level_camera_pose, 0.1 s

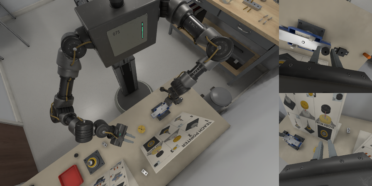R -78 789 44, 67 71 -21, -30 0 -95, 17. L 184 904 308, 0 100 1, 73 0 69, 33. Base. Camera 1837, -4 92 39, 100 4 0
R480697261567571479470500405017 L546726327500600501573500569033 B500500500

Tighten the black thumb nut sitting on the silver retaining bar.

L546727327500600500547500588033
